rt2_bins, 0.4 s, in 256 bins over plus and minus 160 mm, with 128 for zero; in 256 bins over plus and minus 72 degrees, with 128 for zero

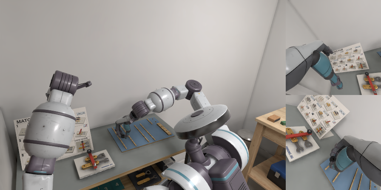R 662 27 130, 1 -1 -100, 98 21 1, 20, tips 22 37 153, 34 78 154, 9 78 154. L 659 397 449, 24 -8 -97, -97 -4 -24, 119, tips 22 14 152, 30 -130 154, 6 -130 154. Base. Camera -164 690 884, 64 -65 -40, -70 -71 3

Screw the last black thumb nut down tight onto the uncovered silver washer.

0 124 155 129 128 128 157 244 128 128 128 128 128 128 128 128 128 128 128 128 128 128 128 0 128 128 128 128 128 128 128 128 128 128 128 128
